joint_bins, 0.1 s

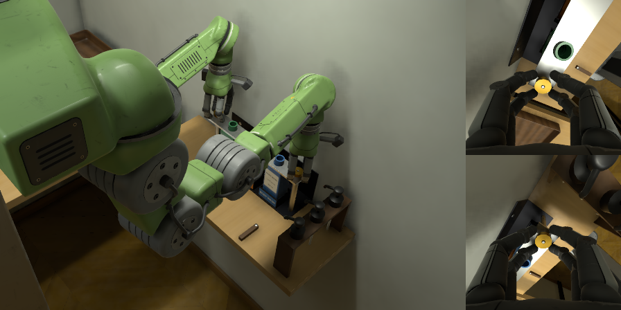R joints -9 15 56 25 141 117 -69, 597 -120 158, 0 0 -100, -79 -61 0, 18, tips 18 -17 147, 18 17 147, -18 16 147, -18 -17 147. L joints -2 25 19 64 128 137 156, 597 180 159, 0 0 -100, -90 -44 0, 19, tips 19 17 147, 18 -17 147, -18 -17 147, -18 17 147. Torso joints 837. Base. Camera -161 -617 1089, 51 49 -71, 73 -69 5

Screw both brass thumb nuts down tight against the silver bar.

128 128 128 128 128 128 128 33 128 131 129 128 125 128 128 126 128 128 131 128 128 128 128 128 128 128 128 34 128 126 128 128 130 128 128 130 128 128 126 128 128 128 128 128
